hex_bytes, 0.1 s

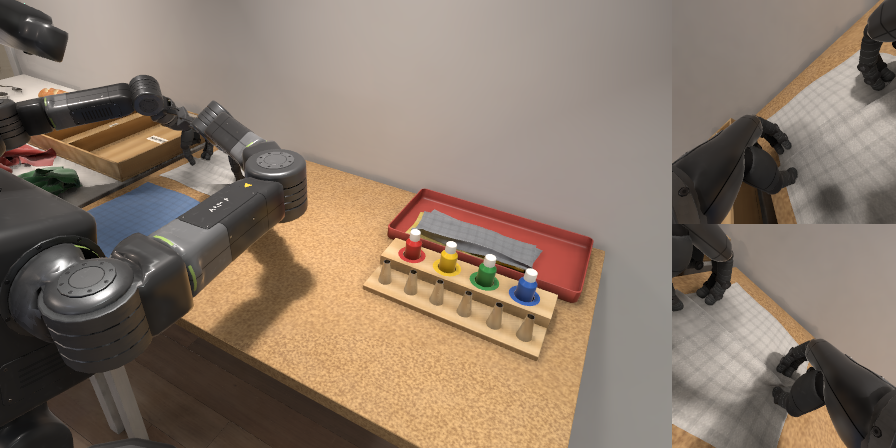R -203 565 1020, 2 100 4, 44 -5 90, 23, tips 16 32 123, 24 69 126, 6 70 125, -10 40 66, -21 39 60. L -350 564 1132, 1 100 1, -60 2 -80, 28, tips 15 -25 124, 23 -68 125, 6 -68 125, -10 -40 66, -21 -39 59. Base. Camera 1380, 2 56 83, 100 -3 0

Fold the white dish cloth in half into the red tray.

7FF7F180081B7F77FFB007FB7E9807800800800800800800800800800800800800800800800800800800B378008008008008008008007F2800800800800800800800800800800
